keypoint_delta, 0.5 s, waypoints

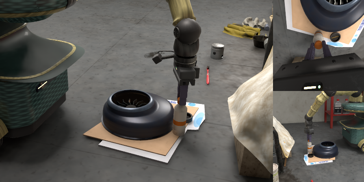R 158 553 1071, 0 100 0, -9 0 100, 25. Camera 692, 1 44 90, 100 -2 0

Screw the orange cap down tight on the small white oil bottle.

R499501500502501480498501522
